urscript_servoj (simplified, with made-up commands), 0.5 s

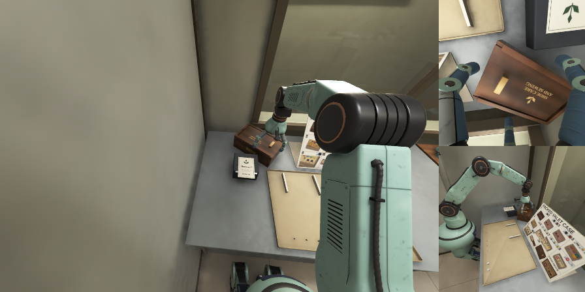R joints 0 36 75 2 61 -54, 579 10 120, 0 4 -100, 61 80 3, 142, tips 0 -69 147, 76 38 141, -81 38 139. Torso joints 268. Base. Camera 51 216 665, 66 6 -75, 9 -100 0
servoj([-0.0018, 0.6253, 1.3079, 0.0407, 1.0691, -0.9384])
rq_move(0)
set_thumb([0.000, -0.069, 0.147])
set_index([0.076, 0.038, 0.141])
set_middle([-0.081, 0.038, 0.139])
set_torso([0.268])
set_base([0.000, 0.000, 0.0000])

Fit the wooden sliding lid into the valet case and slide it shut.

servoj([-0.0549, 0.5504, 1.4372, 0.0920, 0.9985, -1.0106])
rq_move(40)
set_thumb([0.000, -0.067, 0.147])
set_index([0.060, 0.034, 0.147])
set_middle([-0.059, 0.034, 0.146])
set_base([0.000, 0.000, -0.0001])
